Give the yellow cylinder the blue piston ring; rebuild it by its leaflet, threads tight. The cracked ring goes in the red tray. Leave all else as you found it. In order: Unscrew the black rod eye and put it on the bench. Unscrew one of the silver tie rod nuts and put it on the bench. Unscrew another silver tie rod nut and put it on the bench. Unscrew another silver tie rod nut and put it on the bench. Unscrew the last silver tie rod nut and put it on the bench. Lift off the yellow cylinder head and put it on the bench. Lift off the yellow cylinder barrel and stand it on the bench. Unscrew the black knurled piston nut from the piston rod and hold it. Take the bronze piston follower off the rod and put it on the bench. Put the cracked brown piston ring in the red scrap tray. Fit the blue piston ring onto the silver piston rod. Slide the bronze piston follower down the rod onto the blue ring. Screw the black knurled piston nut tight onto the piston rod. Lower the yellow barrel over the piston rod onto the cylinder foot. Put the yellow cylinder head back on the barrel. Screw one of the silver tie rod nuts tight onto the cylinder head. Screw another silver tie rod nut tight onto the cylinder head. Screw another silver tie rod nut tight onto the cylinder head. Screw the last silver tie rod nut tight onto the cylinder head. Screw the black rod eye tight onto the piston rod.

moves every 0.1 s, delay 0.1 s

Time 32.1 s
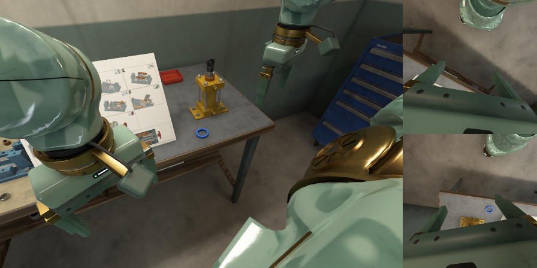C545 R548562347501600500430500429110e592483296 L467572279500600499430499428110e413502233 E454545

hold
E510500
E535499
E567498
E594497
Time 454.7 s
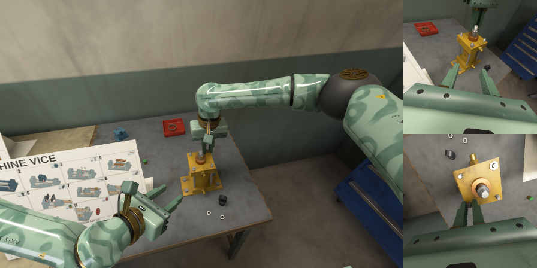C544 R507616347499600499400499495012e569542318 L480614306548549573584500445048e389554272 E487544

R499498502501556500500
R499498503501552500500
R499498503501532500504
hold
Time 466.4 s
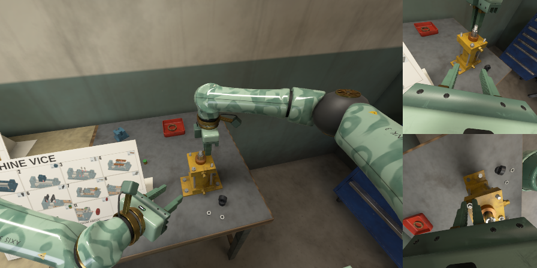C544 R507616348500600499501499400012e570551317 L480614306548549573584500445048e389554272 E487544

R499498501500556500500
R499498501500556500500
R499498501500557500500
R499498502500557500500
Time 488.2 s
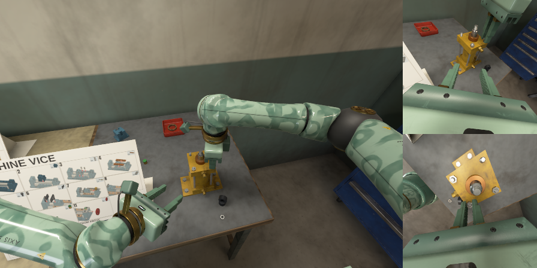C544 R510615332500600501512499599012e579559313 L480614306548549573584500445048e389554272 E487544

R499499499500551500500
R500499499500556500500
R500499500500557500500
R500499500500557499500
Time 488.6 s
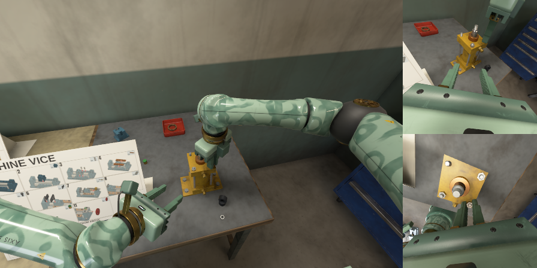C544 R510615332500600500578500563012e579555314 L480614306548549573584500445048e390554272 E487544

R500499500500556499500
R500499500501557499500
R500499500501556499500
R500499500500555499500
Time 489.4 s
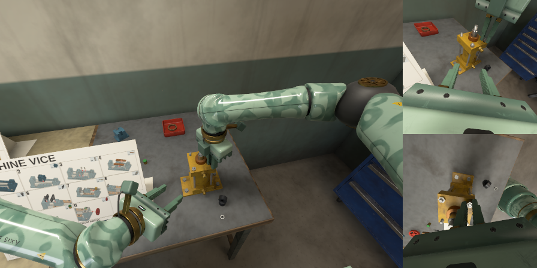C544 R510615332500600499548499413012e578545316 L480614306548549573584500445048e389554272 E487544

R500499500500556499500
R500499500500556499500
R500499500500555500500
R500499500500556500500
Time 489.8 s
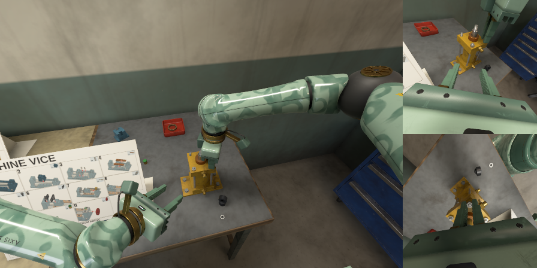C544 R510615332499600499455499411012e577539316 L480614306548549573584500445048e390554272 E487544

R500499500501556499500
R500499500501556500500
R500499500500557500500
R499499500500556500500
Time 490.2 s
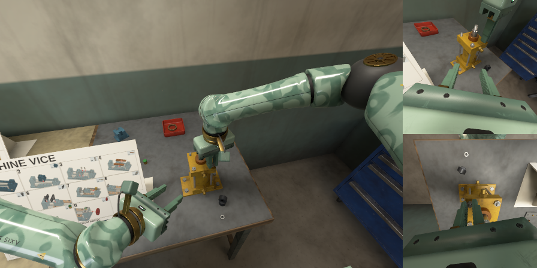C544 R510615332499600499402499478012e575534317 L480614306548549573584500445048e390554272 E487544

R499499500500556500500e492484500
R499498500501557500500
R499498500501544500500
R499498501500520500500
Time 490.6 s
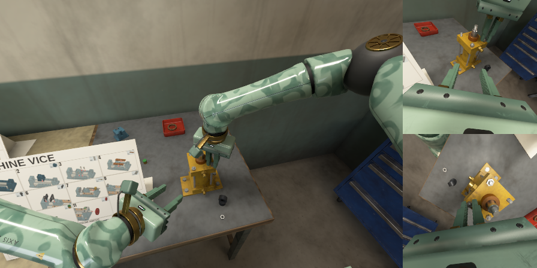C544 R510615332500600500413500549012e572528316 L480613306548549573584500445048e389553272 E487544

hold
hold
R499498501501500500510
R499498501501500500509
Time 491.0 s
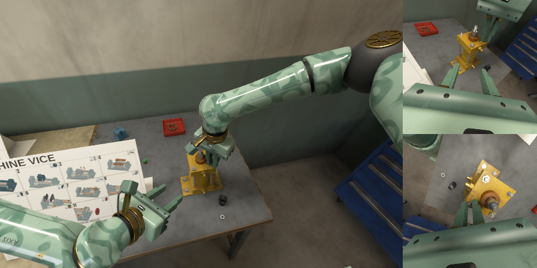C544 R510615332500600500418500557015e571526316 L480613306548549573584500445048e389553272 E487544

R500500499500495500500
R500500499500475501500
R500500499500454501500
R501500499500445500500
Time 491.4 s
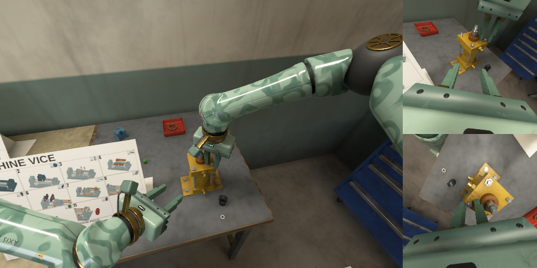C544 R510614332499600500406499534021e572528316 L480613306548549573584500445048e389553272 E487544

R500500499500444499500
R500500499500445500500
R500500499499444500500
R501500500500443500500
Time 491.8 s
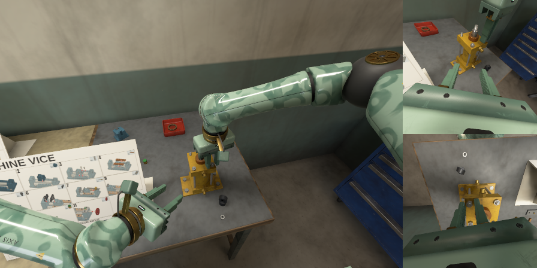C544 R510614332499600499413499450021e575534316 L480613306548549573584500445048e390553272 E487544

R501500500500444500500
R500500499500444500500
R499499499500444500500
R500499499500444500500
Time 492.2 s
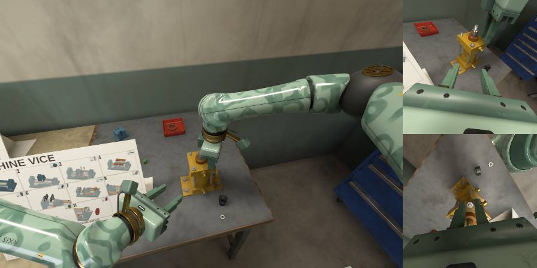C544 R510614332500600499494499400021e577541316 L480613306548549573584500445048e389553272 E487544

R501500500500444500500
R501500500500444500500e500507499
R500500500500445500500
R500500499500444501500
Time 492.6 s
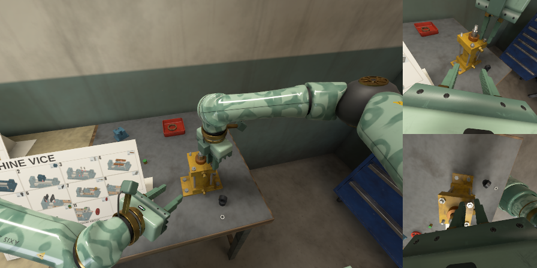C544 R510615332501600499564499423021e578545316 L480614306548549573584500445048e389554272 E487544

R500500499500443501500
R500500500500443500500
R500500499500444500500
R500500499500444501500
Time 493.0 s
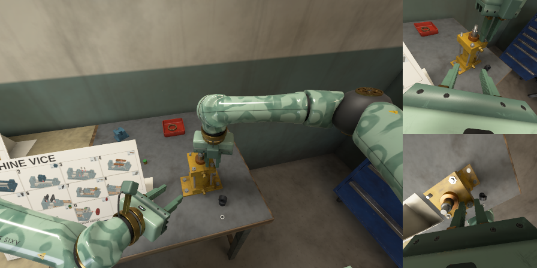C544 R510615332501600500600499500021e578550315 L480614306548549573584500445048e389554272 E487544

R500500500500444501500
R500500499500444500500
R500500499500443500500
R500499499500444501500
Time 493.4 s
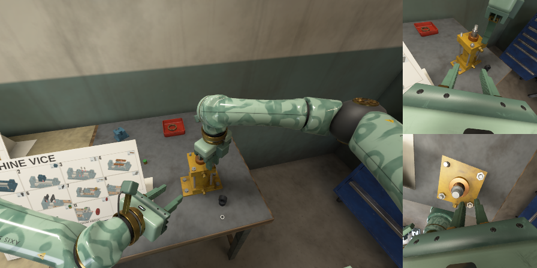C544 R510615332501600500564499577021e579555314 L480614306548549573584500445048e389554272 E487544

R500500499500448501486
R500500500500469500500
R499500499499490500500
hold
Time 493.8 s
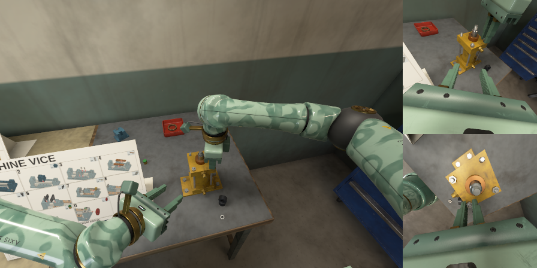C544 R510615332500600500508500600012e579559313 L480614306548549573584500445048e389554272 E487544

R499500499500504500500
R499500499500524500500
R500500499500546500500
R500500499500556500500
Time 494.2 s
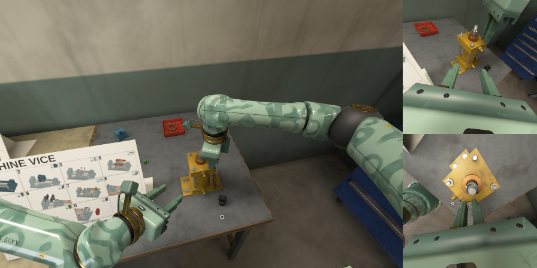C544 R510615332500600500534500594012e579558314 L480614306548549573584500445048e389554272 E487544

R500500499500556499500
R500500500500555499500
R500500500500556499500
R500500500501556499500
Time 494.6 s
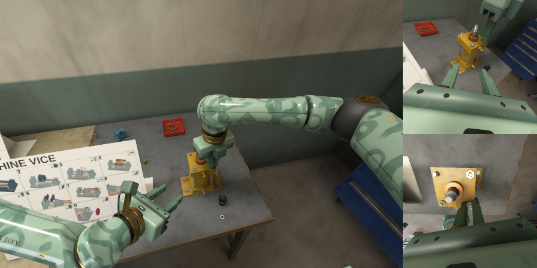C544 R510615332500600500594500535012e579553315 L480614306548549573584500445048e389554272 E487544

R500500500501556499500
R500499500500557499500
R500499500500556499500
R500499500500557500504
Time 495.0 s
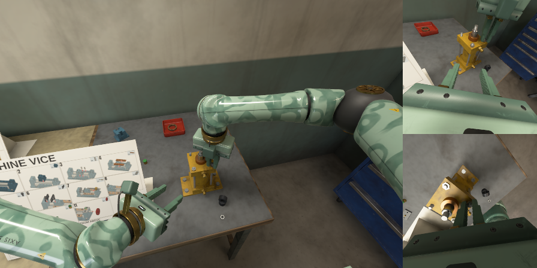C544 R510615332501600499587499451012e578549315 L480614306548549573584500445048e390554272 E487544

R500499500500557500500
R500499500500557499500
R500499500500556499500
R500499500500557499500
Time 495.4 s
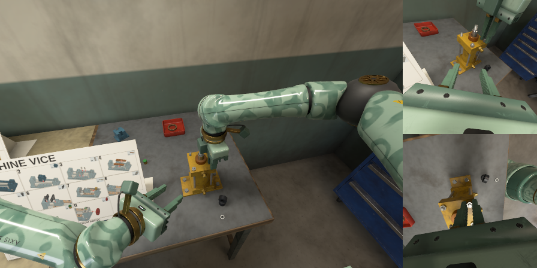C544 R510615332500600499518499402012e577544316 L480614306548549573584500445048e390554272 E487544

R500499500500557499500
R500499500501557500500
R500499500501555500500e495486501
R500499500500556500500
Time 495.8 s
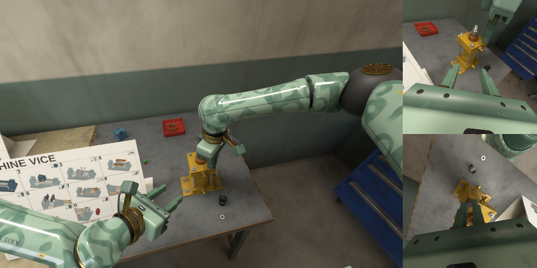C544 R510615332499600499436499423012e576539316 L480614306548549573584500445048e389554272 E487544

R500499500500556500500
R500499500500556500500
R499499500500555500500
R499499500500556500500
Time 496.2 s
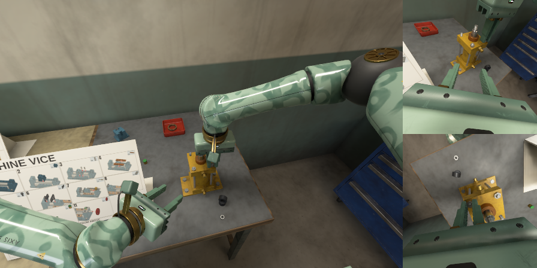C544 R510615332499600499400499499012e575533317 L480614306548549573584500445048e389554272 E487544

R499499500501553500500
R499499501501532500500
R499499501500511500500
hold
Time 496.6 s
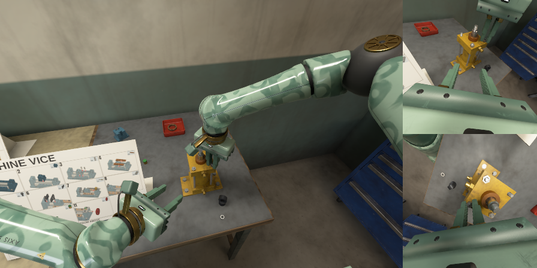C544 R510616332499600500418500557012e572528317 L480614306548549573584500445048e389554272 E487544

hold
R499499501500499500510
R499499501500499500509
R499499500
hold
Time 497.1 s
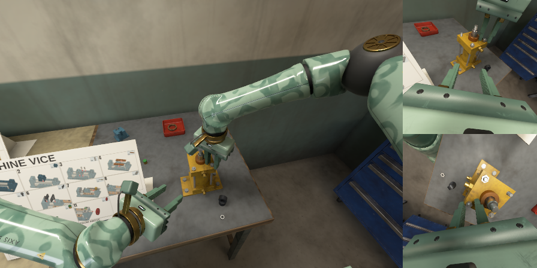C544 R510615332500600500418500557022e572528316 L480614306548549573584500445048e390554272 E487544

R501499499501496501500
R501499499500476501500
R500500499500454500500
R500501500500445500500
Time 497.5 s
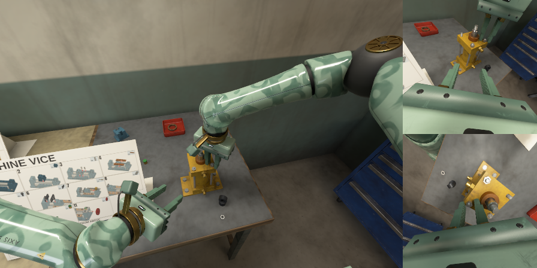C544 R510615332499600500410499544021e573529316 L480614306548549573584500445048e390554272 E487544

R500500499500444500500
R500500499500443500500
R500500499500444500500
R500500499500444500500e501509500
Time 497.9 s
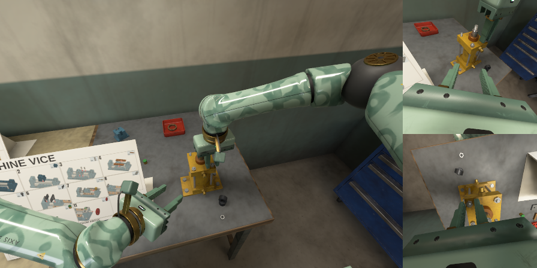C544 R510615332499600499408499460021e575535317 L480614306548549573584500445048e389554272 E487544

R501500500500444500500
R501500500500444500500
R500500499500444500500
R500500499500443500500
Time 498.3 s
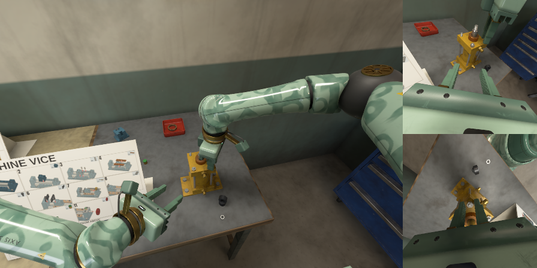C544 R510616332500600499471499404021e577540316 L480614306548549573584500445048e390554272 E487544

R500500500500444500500
R500500500500444500500
R500500499500444500500
R500499499500444500500
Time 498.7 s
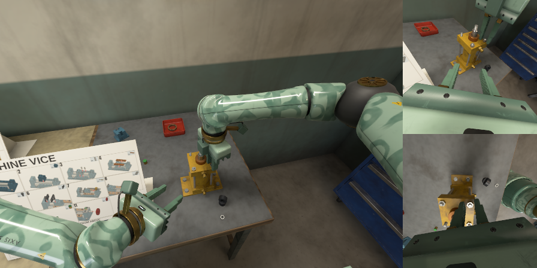C544 R510616332501600499556499417021e577546316 L480614306548549573584500445048e390554272 E487544

R500500499500444501500
R500500500500444501500
R501500500500444500500
R500500499500443500500
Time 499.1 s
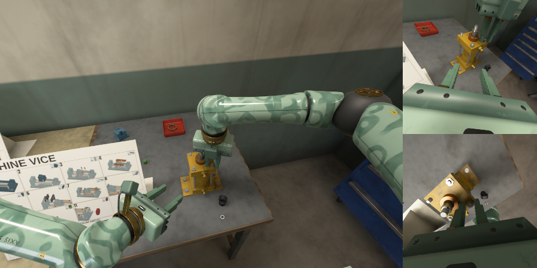C544 R510615332501600500600499499021e578552315 L480614306548549573584500445048e389554272 E487544

R500500499500443501500
R500499500500444501500
R500500499500444500500
R500500499500443500500
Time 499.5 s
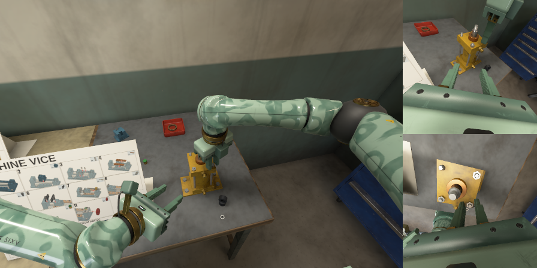C544 R510615332500600500573499569021e579556314 L480614306548549573584500445048e390554272 E487544

R499500500500447501486
R500500500500468501500
hold
hold
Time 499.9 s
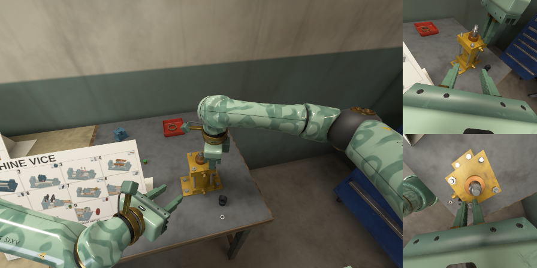C544 R510615332500600501508499600012e579560313 L480614306548549573584500445048e390554272 E487544

R500500499500504500500
R500500499500524499500
R500500499500546499500
R500500499500554500500
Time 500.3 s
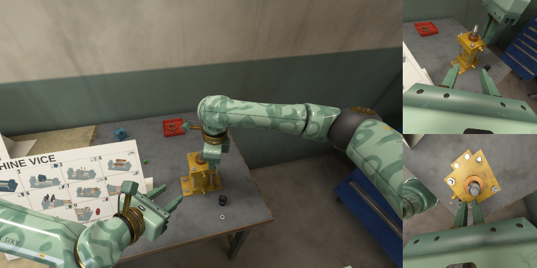C544 R510615332500600501525499597012e579559313 L480614306548549573584500445048e389554272 E487544

R500500499500556500500
R500500499500556499500
R500500499500556499500
R500500499500557500500
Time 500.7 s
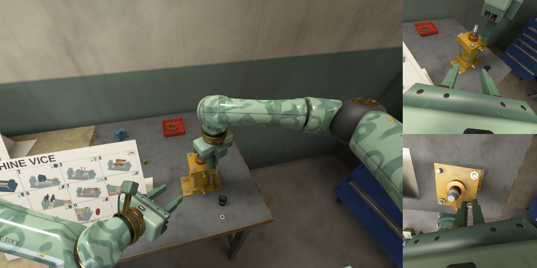C544 R510616332501600500589499545012e579554314 L480614306548549573584500445048e389554272 E487544

R500499499500557500500
R500499499500556499500
R500499499500556499500
R500499499500556500500e498486502
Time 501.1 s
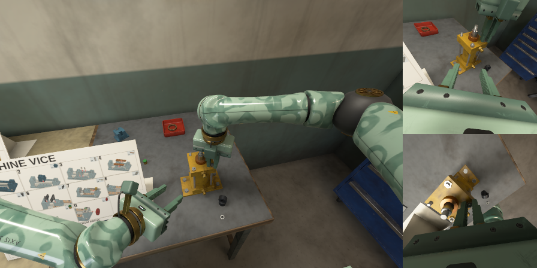C544 R510616332501600500587499451012e578548315 L480614306548549573584500445048e389554272 E487544

R499499499500556500500
R499499499500557499500
R499499499500557500500
R499499500500557500500
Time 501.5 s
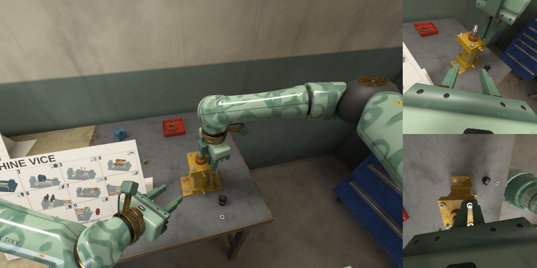C544 R510616332500600499529499404012e577544316 L480614306548549573584500445048e389554272 E487544

R499499500500556500500
R499499500500556500500
R499499500500556500500
R499499500501556500500
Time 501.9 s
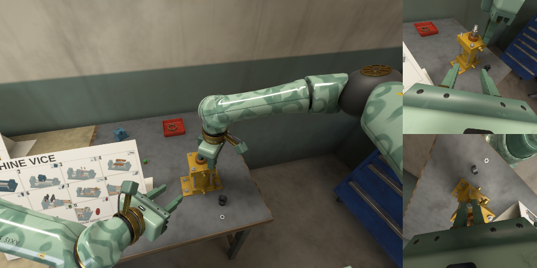C544 R510616332500600499436499423012e576538317 L480614306548549573584500445048e389554272 E487544

R499499501501556500500
R499499501500557500500
R499499501500557500500e493484500
R499499501501556500500
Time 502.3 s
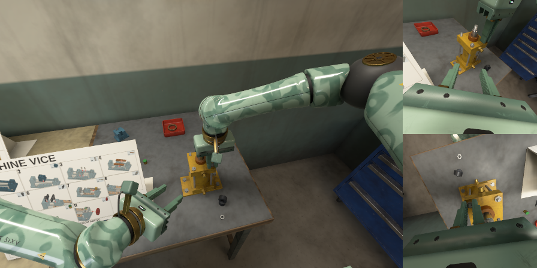C544 R510616332499600499401499489012e574534317 L480614306548549573584500445048e389554272 E487544

R499499501501552500500
R499499501501531500500
R500499501501511500500
hold
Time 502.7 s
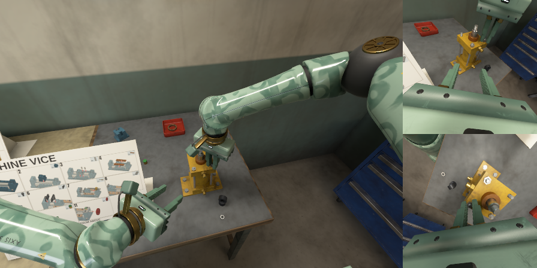C544 R510616332499600500417500556012e572528317 L480614306548549573584500445048e390554272 E487544

hold
R499499501500499500510
R499499501500499500509
hold
